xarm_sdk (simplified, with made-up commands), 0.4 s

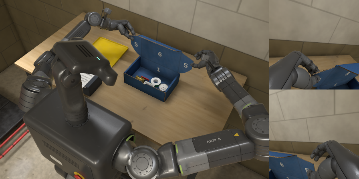R 589 -141 1091, 18 74 -65, 97 -3 24, 30, tips 15 25 124, 23 69 125, 6 69 125, -10 41 66, -21 39 60. L 625 214 1045, 0 -79 -61, -100 0 0, 0, tips 15 -38 124, 23 -51 125, 6 -51 126, -10 -43 56, -22 -42 51. Base. Camera -247 -356 1870, 54 35 -77, 54 -84 0
right.set_servo_cartesian([589.1, -141.0, 1091.3, 159.2, -46.4, 103.7])
right.set_gripper_position(263)
right.move_thumb(14.6, 24.6, 124.1)
right.move_index(23.2, 69.3, 124.9)
right.move_middle(6.3, 69.3, 125.2)
right.move_ring(-9.5, 40.5, 66.0)
right.move_little(-20.9, 38.8, 59.9)
left.set_servo_cartesian([624.9, 213.8, 1045.2, 179.6, -52.2, -89.7])
left.set_gripper_position(0)
left.move_thumb(15.1, -37.8, 124.4)
left.move_index(23.3, -50.5, 125.3)
left.move_middle(6.4, -50.9, 125.6)
left.move_ring(-10.0, -43.0, 55.9)
left.move_little(-22.0, -42.2, 50.7)
base.move(0.0, 0.0, 0.0)

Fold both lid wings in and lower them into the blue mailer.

right.set_servo_cartesian([604.6, -148.7, 1083.8, 167.8, -49.3, 97.6])
right.set_gripper_position(264)
right.move_thumb(14.2, 24.1, 124.1)
right.move_index(23.2, 69.1, 124.9)
right.move_ring(-9.6, 40.6, 66.2)
right.move_little(-20.6, 38.7, 59.8)
left.set_servo_cartesian([624.8, 214.4, 1045.1, 179.6, -52.3, -89.7])
left.set_gripper_position(1)
left.move_thumb(17.4, -55.4, 118.0)
left.move_index(21.1, -41.9, 121.7)
left.move_middle(5.6, -42.5, 120.7)
left.move_ring(-10.2, -43.3, 55.8)
left.move_little(-21.7, -42.2, 50.6)
